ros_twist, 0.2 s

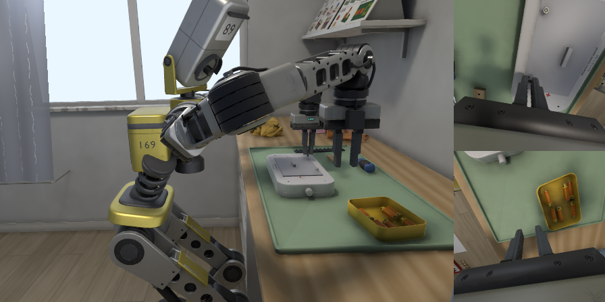R 398 -312 162, 0 0 -100, 100 -1 0, 24. L 414 54 84, 0 0 -100, -100 1 0, 8. Base. Camera 136 -999 383, 1 96 -27, 100 -2 -2

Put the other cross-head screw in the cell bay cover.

right_twist: {linear: {x: 0.000, y: 0.000, z: 0.000}, angular: {x: 0.00, y: 0.00, z: 0.00}}
right_gripper: {position: 0.024}
left_twist: {linear: {x: -0.005, y: -0.002, z: -0.003}, angular: {x: 0.00, y: 0.00, z: 0.00}}
left_gripper: {position: 0.000}
cmd_vel: {linear: {x: 0.000, y: 0.000}, angular: {z: 0.00}}
